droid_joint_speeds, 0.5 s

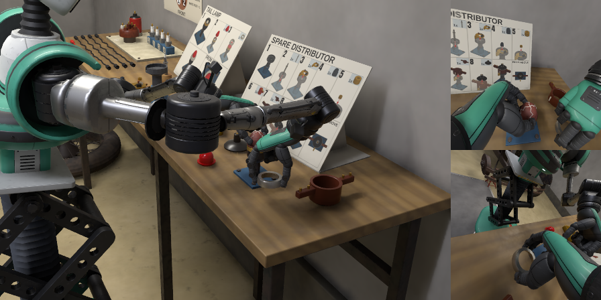R joints 99 59 -98 74 126 -97 -111, 474 -327 60, 1 -1 -100, -59 80 -1, 51, tips 15 13 124, 24 79 125, 6 80 125, -10 43 55, -22 42 51. L joints 57 3 -61 99 13 -72 99, 508 -209 112, 13 -70 -70, -98 -18 0, 19, tips 15 -22 124, 15 -68 125, 6 -44 69, -10 -40 61, -21 -40 55. Torso joints 235. Base. Camera -123 -1239 646, 42 80 -43, 89 -46 1

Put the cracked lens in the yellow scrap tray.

[0.00, 0.00, 0.00, 0.00, 0.00, 0.00, 0.00, 0.62, 0.000, 0.000, 0.000, 0.000, 0.000, 0.000, 0.000, 0.000, 0.000, 0.000, 0.000, 0.000, 0.000, 0.000, 0.000, 0.10, 0.00, 0.05, 0.06, 0.09, -0.13, 0.00, 0.96, 0.000, 0.000, 0.000, 0.000, 0.000, 0.000, 0.000, 0.000, -0.010, 0.000, -0.002, -0.006, -0.002, -0.002, -0.008, -0.001, 0.000, 0.000, 0.000]
